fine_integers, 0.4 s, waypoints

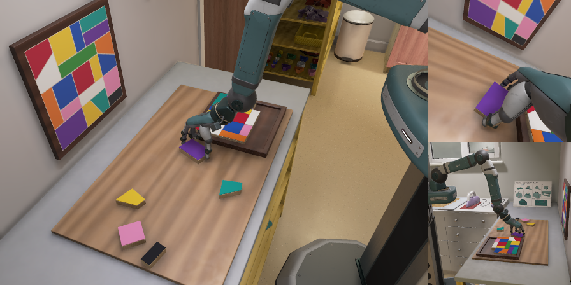R 586 -154 33, 14 19 -97, 80 -60 0, 54, tips 14 0 124, 15 94 126, 7 45 64. Base. Camera 492 621 746, 3 -75 -66, -100 -5 0
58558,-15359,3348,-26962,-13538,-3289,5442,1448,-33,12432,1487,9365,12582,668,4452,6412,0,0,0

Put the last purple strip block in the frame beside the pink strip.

58338,-15203,3301,-27438,-10075,-6300,3947,1526,637,12567,1507,8778,12625,669,4454,6401,0,0,-4
